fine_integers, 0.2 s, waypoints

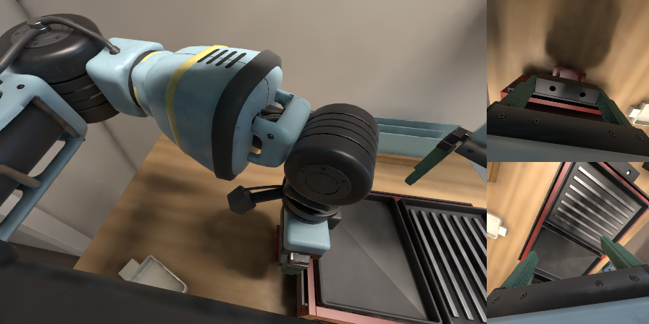R 367 -251 194, 1 -1 -100, -71 -71 0, 110. L 332 -43 89, 1 1 -100, 100 2 1, 99. Base. Head 10 50. Camera 199 13 430, 63 11 -77, 17 -98 0
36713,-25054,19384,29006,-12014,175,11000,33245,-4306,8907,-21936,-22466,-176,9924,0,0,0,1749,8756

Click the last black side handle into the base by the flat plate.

36725,-25052,19378,29005,-12014,172,11000,33394,-4229,7305,-22085,-22426,-102,8929,-3,-26,-4,1743,8758
